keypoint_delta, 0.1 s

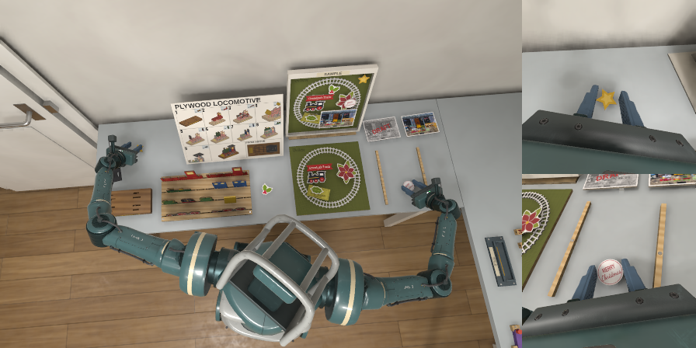R 608 1373 371, -33 71 63, 88 -1 47, 44. L -547 1348 540, 18 71 68, 96 1 -27, 38. Base. Camera 1398, -1 96 29, 100 1 0

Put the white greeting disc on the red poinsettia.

R477470503512500509504499499 L500500500 B500500500
